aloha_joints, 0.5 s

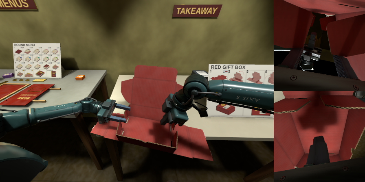R joints 99 28 -98 107 -82 66 -26, 422 -1 100, 5 32 -95, -97 -22 -13, 0. L joints 50 68 -72 98 -11 55 -112, 428 176 87, 9 -99 -9, 99 8 8, 62. Torso joints 307. Base. Head 17 34. Camera 113 25 454, 80 24 -56, 29 -96 0
[0.869, 1.189, -1.262, 1.711, -0.191, 0.959, -1.962, 0.56, 1.730, 0.482, -1.708, 1.861, -1.438, 1.145, -0.454, 0.00, 0.307, 0.000, 0.000, 0.000, 0.293, 0.591]

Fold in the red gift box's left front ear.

[0.843, 1.184, -1.275, 1.705, -0.196, 0.954, -1.972, 0.28, 1.696, 0.922, -1.626, 2.086, -1.413, 1.088, -0.876, 0.00, 0.307, 0.000, 0.000, 0.000, 0.293, 0.591]
